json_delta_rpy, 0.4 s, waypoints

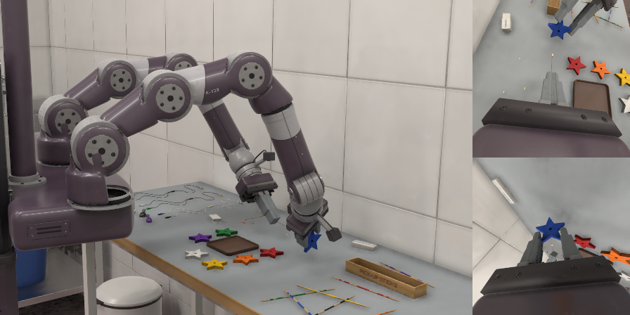R 566 -123 61, 39 60 -70, -79 -17 -59, 37. L 552 31 62, 15 -73 -67, -98 -21 0, 0. Base. Camera -220 -1451 569, 40 89 -21, 91 -41 0

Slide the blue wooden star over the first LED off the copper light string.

{"right": {"position": {"x": 9.1, "y": 2.7, "z": -0.7}, "rotation": {"roll": -0.1, "pitch": -0.3, "yaw": -0.1}, "grip": 0.34}, "left": {"position": {"x": 0.0, "y": 0.1, "z": 2.2}, "rotation": {"roll": 0.0, "pitch": 0.1, "yaw": -0.1}, "grip": 0.02}, "base": {"forward": -0.1, "left": 0.0, "turn_left": 0.0}}
